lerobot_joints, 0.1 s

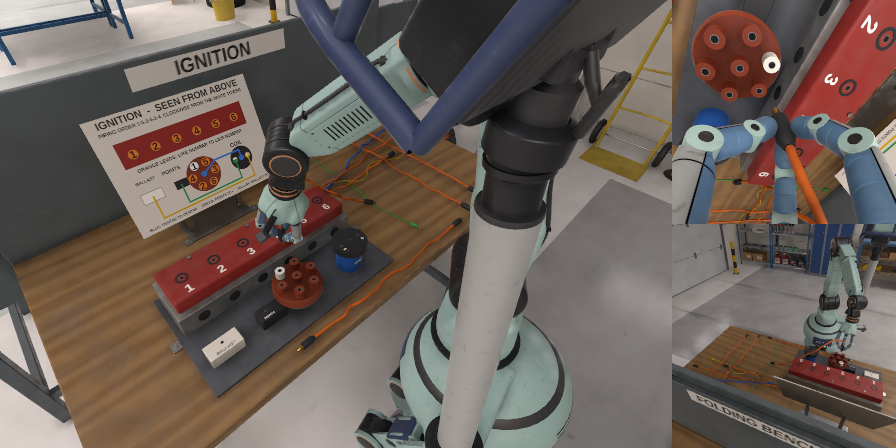R joints -21 -4 127 -21 39 48, 369 90 1058, 26 -9 -96, 94 -20 28, 11, tips 0 -15 145, 12 8 147, -10 7 146. Torso joints 275. Base. Camera -58 472 1621, 43 -58 -69, -80 -60 1
{"j1.pos": -20.7, "j2.pos": -4.2, "j3.pos": 126.8, "j4.pos": -21.0, "j5.pos": 39.3, "j6.pos": 47.9, "grip.pos": 8, "thumb_x.pos": 0.0, "thumb_y.pos": -15.0, "thumb_z.pos": 145.3, "index_x.pos": 12.3, "index_y.pos": 7.6, "index_z.pos": 146.5, "middle_x.pos": -9.7, "middle_y.pos": 6.5, "middle_z.pos": 145.8, "t1.pos": 275.3, "forward.pos": 0.0, "left.pos": 0.0, "turn_left.pos": 0.0}

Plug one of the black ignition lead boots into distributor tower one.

{"j1.pos": -21.7, "j2.pos": -0.1, "j3.pos": 131.1, "j4.pos": -25.0, "j5.pos": 28.4, "j6.pos": 52.4, "grip.pos": 0, "thumb_x.pos": 0.0, "thumb_y.pos": -1.1, "thumb_z.pos": 138.5, "index_x.pos": -5.4, "index_y.pos": -4.0, "index_z.pos": 135.2, "middle_x.pos": 6.5, "middle_y.pos": -3.4, "middle_z.pos": 135.6, "t1.pos": 275.3, "forward.pos": 0.0, "left.pos": 0.1, "turn_left.pos": 0.0}
